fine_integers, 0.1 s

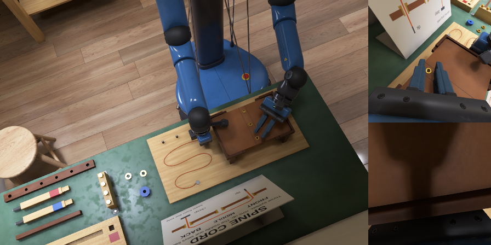R 536 -284 24, 0 0 -100, 100 -2 0, 17. L 635 -95 153, 41 -71 -58, -87 -50 1, 20. Base. Camera 997 -394 1375, -38 5 -92, 36 93 -10
53556,-28424,2402,-22434,-21977,-16,1728,63521,-9473,15285,21162,-12162,10899,2040,0,0,0

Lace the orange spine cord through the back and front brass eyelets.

53576,-28427,2367,-22433,-21975,-14,1428,63528,-9472,15278,21163,-12162,10898,2040,-2,7,6
